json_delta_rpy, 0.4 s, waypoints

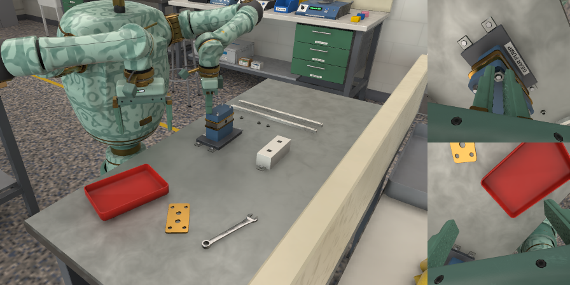R 454 -241 214, 1 0 -100, -67 -75 0, 110. L 392 84 126, -1 -1 -100, -71 71 0, 12. Base. Camera 1075 -732 629, -54 67 -51, 78 63 0

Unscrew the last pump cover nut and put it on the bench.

{"right": {"position": {"x": 0.1, "y": 0.4, "z": 0.1}}, "left": {"position": {"x": 0.4, "y": 1.6, "z": 0.6}, "rotation": {"roll": 0.6, "pitch": -0.1, "yaw": 53.5}, "grip": 0.00}, "base": {"forward": 0.2, "left": 0.2, "turn_left": 0.0}}
